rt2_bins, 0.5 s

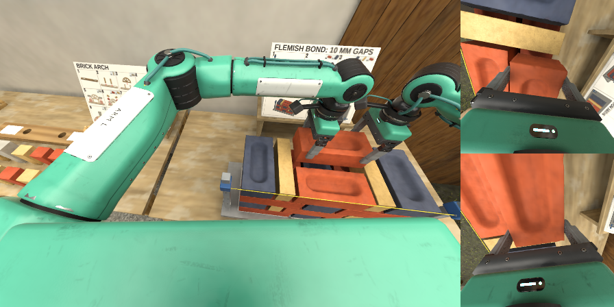R 416 -422 339, 1 1 -100, 99 -14 0, 102. L 439 -264 336, 0 1 -100, 99 -14 0, 102. Base. Head -1 56. Camera 127 -6 735, 56 0 -83, -1 -100 0

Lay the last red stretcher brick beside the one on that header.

0 122 128 84 127 129 128 41 122 128 84 129 128 128 41 128 128 128 128 128
